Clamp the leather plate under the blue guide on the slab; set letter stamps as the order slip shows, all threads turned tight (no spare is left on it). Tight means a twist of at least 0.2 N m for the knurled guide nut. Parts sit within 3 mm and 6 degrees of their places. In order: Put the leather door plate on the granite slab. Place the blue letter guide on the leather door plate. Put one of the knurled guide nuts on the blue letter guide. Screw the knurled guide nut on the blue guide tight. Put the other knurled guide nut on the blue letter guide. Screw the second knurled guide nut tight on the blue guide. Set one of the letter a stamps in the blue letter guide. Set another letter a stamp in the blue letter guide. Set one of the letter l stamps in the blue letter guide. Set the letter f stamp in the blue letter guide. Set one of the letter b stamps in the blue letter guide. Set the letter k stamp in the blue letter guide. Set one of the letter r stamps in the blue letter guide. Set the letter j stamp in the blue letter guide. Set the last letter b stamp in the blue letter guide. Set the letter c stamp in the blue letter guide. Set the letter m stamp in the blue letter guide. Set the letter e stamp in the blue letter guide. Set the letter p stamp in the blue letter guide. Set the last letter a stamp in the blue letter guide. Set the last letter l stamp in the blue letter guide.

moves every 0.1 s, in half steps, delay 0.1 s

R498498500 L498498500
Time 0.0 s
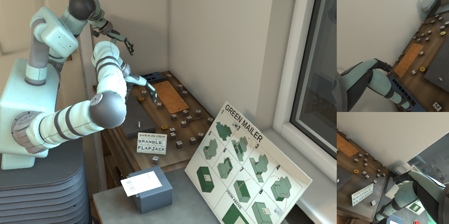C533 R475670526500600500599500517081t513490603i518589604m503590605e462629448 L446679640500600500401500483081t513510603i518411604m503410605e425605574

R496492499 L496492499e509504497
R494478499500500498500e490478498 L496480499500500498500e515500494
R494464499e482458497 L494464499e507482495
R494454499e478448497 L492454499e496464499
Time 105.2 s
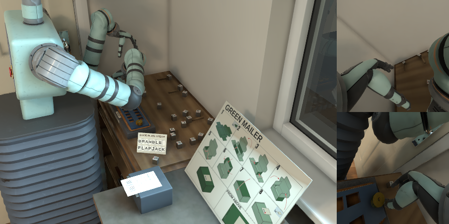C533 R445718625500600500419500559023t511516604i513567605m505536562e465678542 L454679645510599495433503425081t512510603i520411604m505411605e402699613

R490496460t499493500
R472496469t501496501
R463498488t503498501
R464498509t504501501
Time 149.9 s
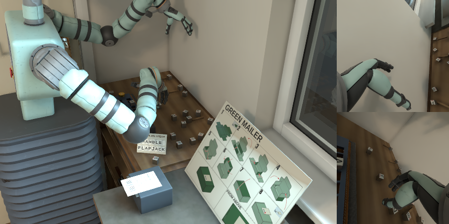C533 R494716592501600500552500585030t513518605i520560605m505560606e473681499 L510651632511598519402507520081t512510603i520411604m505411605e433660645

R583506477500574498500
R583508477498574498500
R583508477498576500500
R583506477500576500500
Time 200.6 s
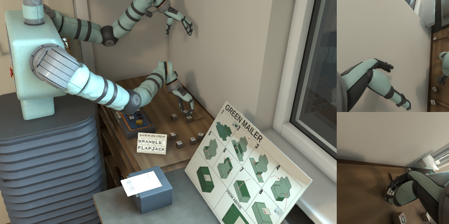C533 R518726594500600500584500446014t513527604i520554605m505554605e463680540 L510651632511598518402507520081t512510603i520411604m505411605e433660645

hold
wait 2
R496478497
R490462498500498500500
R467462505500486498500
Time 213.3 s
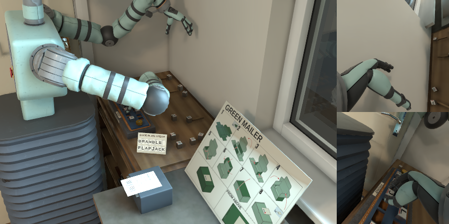C533 R456718586466593488462498592017t512525604i520554606m505555605e489655502 L510651632511598519402507520081t512510603i520411604m505411605e433660645

Rt500496500i500505500m500504500
R498498500t500495500i500506500m500505500
Rt500495500i500504500
hold
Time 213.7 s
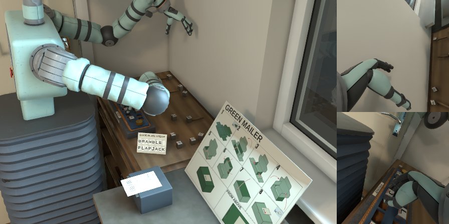C533 R456718586466593488462498592025t512521604i520559606m505558605e489655502 L510651632511598519402507520081t512510603i520411604m505411605e433660645

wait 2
Rm500501500
hold
R498496500m500502500
R502482500
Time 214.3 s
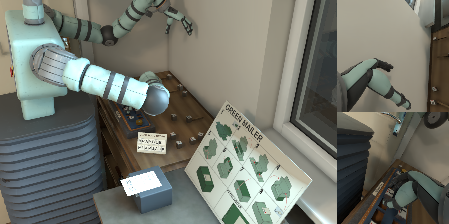C533 R456718586466593488462498592030t512518604i520561606m505560605e489655502 L510651632511598519402507520081t512510603i520411604m505411605e433660645

R506464499500500498500
R527464498501498494500m501500500
R551478496503498492500m500499500
R578494494504496488500
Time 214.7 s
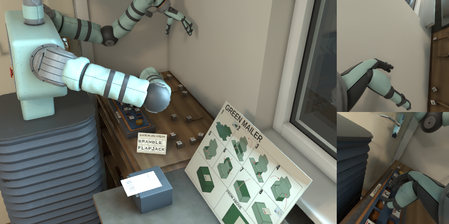C533 R459713586468594488461498592031t512518604i520561606m505562605e490652501 L510651632511598519402507520081t512510603i520411604m505411605e433660645

R600506493504496485500
R611514491507496481500
R613516491507496481500
R615518492507496481500
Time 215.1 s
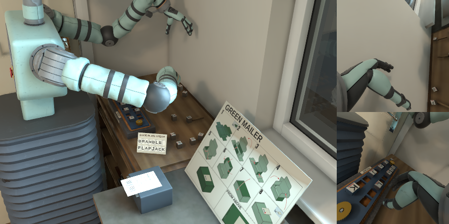C533 R480714585478597492459498591030t512518604i520561606m505561605e490652499 L511652632511598519402507520081t512510603i520411604m505411605e433660645

R615518492507496481500e498508526
R613518491507496481500
R608516493505496481500
R588516494505498483500
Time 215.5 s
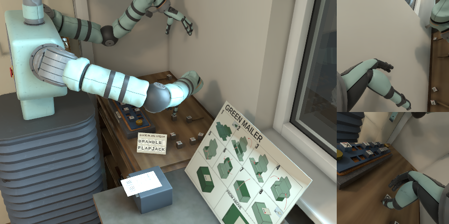C533 R507718583491600497455499589030t512518604i520561606m505561605e489654504 L511651632511598519402507520081t512510603i520411604m505411605e433660645

R561512495504498486500
R531506497
R508500499
hold
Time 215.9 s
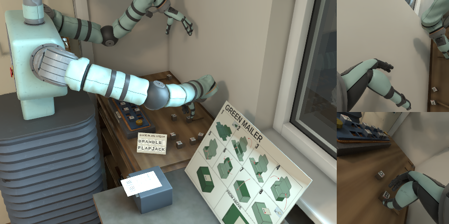C533 R521721582499600500454500589030t512518604i520561606m505561605e488656511 L511652632511598519402507520081t512510603i520411604m505411605e433660645

hold
hold
hold
hold
R496504499t501504500i500494500m500496500
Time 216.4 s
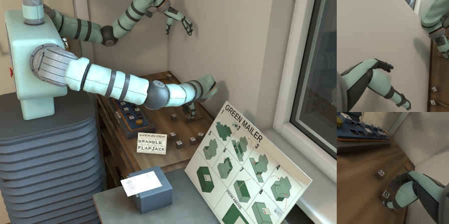C533 R522722582500600500454500589030t512518604i520561606m505561605e488656511 L510651632511598519402507520081t512510603i520411604m505411605e433660645

R496514501t501505500m500495500
R496518501i500493500m500495500
R496516499t500504500i500493500m500495500
Rt500504500i500493500m500495500
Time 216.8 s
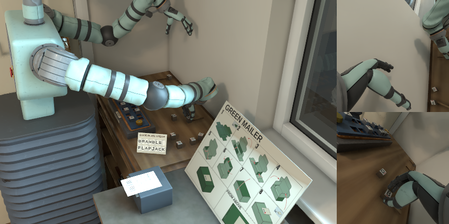C533 R522725583500600500454500589021t513522604i520555606m505556605e488658513 L510651632511598519402507520081t512510603i520411604m505411605e433660645

R498500500i500493499m500495500
Rt500502500i499497499m500499500
Rt501508498i498495498m500497498
Rt501515495i498493497m500495497
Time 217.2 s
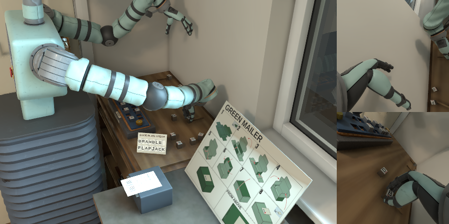C533 R522726583500600500454500589016t513523605i521551606m505553606e487659514 L510651632511598519402507520081t512510603i520411604m505411605e433660645

Rt502517495i498491497m500493497
Rt501517495i499490497m499493497
R496496499t501516495
hold
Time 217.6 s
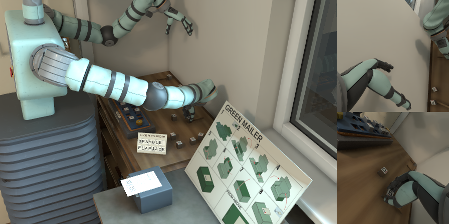C533 R522726583500600500454500589014t513525604i520551606m506552605e487659514 L511651632511598519402507520081t512510603i520411604m505411605e433660645

R496494499t502516495
R496478499500502498500
R492462501500506498500
R475456502500520500500
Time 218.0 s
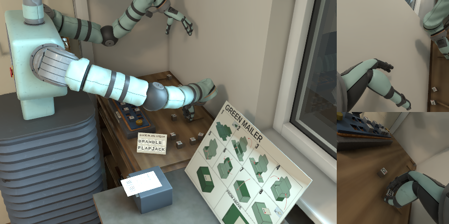C533 R521725583500600500454501589014t512525604i521550606m505552605e488658512 L511652632511598519402507520081t512510603i520411604m505411605e433660645

R453458505500538500500e512464435
R432466508500556500500
R418472509500566500500
R415478511502566500500
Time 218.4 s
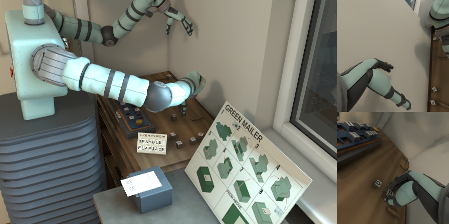C533 R513717584501600499480502598014t512525604i521551606m505552605e490650499 L511651632511598519402507520081t512510603i520411604m505411605e433660645

R417482511504560503500e497494477
R417482511501562504500e488542486
R417480513500570502500
R415478513502574500500
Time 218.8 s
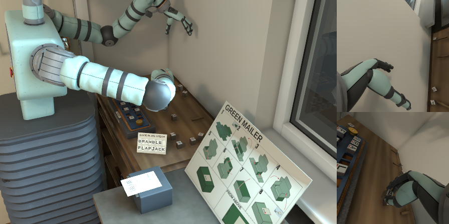C533 R494713586500600499528501596014t512525604i521550606m505552605e490647493 L510652632511598518402507520081t512510603i520411604m505411605e433660645

R413478515502574498500
R415482515500572498500
R417488513500568500500
R431494511500556500500
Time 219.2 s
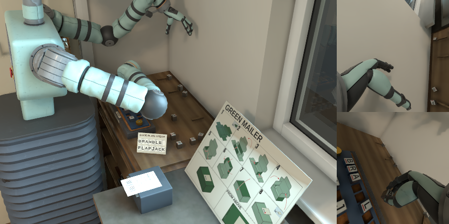C533 R476709588500600501574500567014t512525604i521550606m505552605e487660503 L510651632511598519402507520081t512510603i520411604m505411605e433660645

R448506508498542500500t503516495i497490497
R469520503498526500500
R486532500e488518512
R494526499e496506501
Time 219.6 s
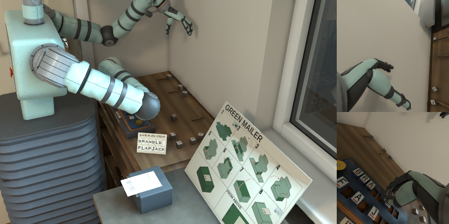C533 R465711590500600501592500540014t513525604i520551606m505552605e481670516 L510651632511598518402507520081t512510603i520411604m505411605e433660645

R498512498
hold
hold
hold
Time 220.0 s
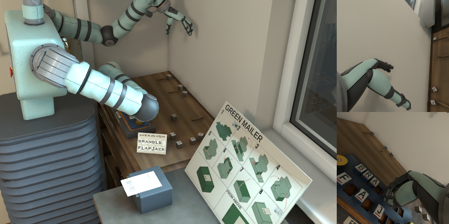C533 R465715590500600500592500539014t513525604i520551606m505552605e480671516 L510651632511598519402507520081t512510603i520411604m505411605e433660645

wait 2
R498498500500502498500
R500500500503504496500i498489495m501494498
R500502500505504497500
R500506500
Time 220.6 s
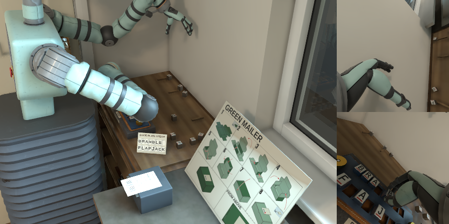C533 R465715590502600502593498537014t513525604i520551606m505552605e480672516 L510651632511598519402507520081t512510603i520411604m505411605e433660645

R498508498500502498500
R498496500500500500500
hold
hold
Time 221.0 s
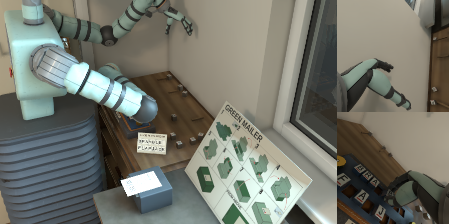C533 R465715590502600503593497537014t513525604i520550605m506552605e480672516 L510651632511598519402507520081t512510603i520411604m505411605e433660645

hold
hold
R498498498
hold
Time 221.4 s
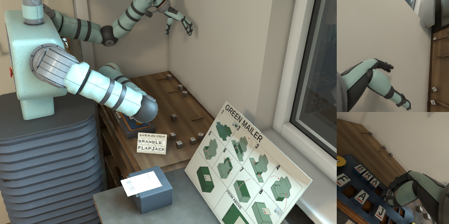C533 R465715590502600503593497537014t513525604i520550605m506552605e480672516 L510651632511598519402507520081t512510603i520411604m505411605e433660645

R498494500i498490497m499494498
R498488500500502498500
R498488500
R496492499500500500500
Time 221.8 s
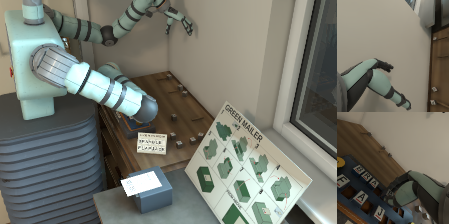C533 R465714590503600503593497536014t513525604i520551606m505552605e480672516 L510652632511598518402507520081t512510603i520411604m505411605e433660645

hold
R498496498
hold
hold
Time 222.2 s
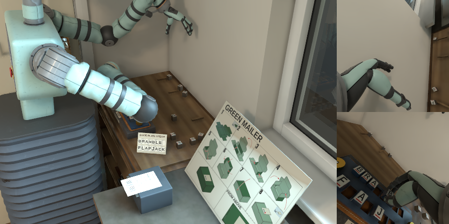C533 R465714590502600503593497536014t513525604i520551606m505552605e480672516 L510651632511598519402507520081t512510603i520411604m505411605e433660645

hold
R498498500498500500500
R498502502492500497500
R498504502490500496500
R498506500
